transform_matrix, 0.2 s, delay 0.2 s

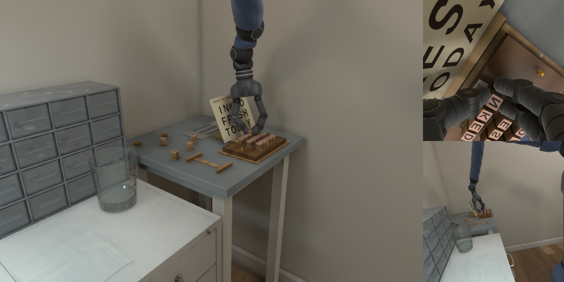R -63 -1005 51, -7 18 -98, -87 48 15, 6, tips 0 -15 177, 15 10 176, -15 16 178. Base. Camera 445 -89 409, -34 -87 -36, -93 37 -1
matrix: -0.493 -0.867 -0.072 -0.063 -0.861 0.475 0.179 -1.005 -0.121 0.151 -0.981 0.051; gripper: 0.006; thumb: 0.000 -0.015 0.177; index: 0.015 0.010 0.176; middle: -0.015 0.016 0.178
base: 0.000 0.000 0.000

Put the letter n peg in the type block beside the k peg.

matrix: -0.492 -0.852 -0.181 -0.059 -0.870 0.487 0.076 -1.001 0.023 0.195 -0.981 0.050; gripper: 0.000; thumb: 0.000 -0.010 0.175; middle: -0.015 0.007 0.175
